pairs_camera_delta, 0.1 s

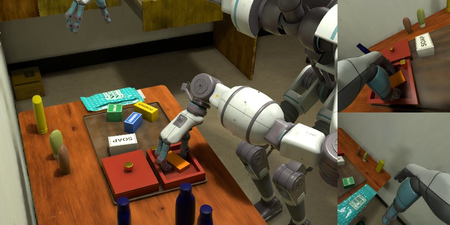R -293 -335 1720, 0 83 56, -80 34 -50, 119, tips 21 -14 152, 30 130 154, 6 130 155. L 17 146 1461, 0 83 55, 75 -37 55, 55, tips 21 -20 153, 30 -95 154, 6 -95 154. Base. Camera 972, 0 -83 -56

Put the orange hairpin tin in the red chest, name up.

R: position x=+0 y=+0 z=+0 | L: position x=+0 y=+0 z=+0 grip=-9 thumb thumb_x=+0 thumb_y=-4 thumb_z=+0 index index_x=+0 index_y=+3 index_z=+0 middle middle_x=+0 middle_y=+5 middle_z=+0 | base forward=+0 left=+0 turn_left=+0.0
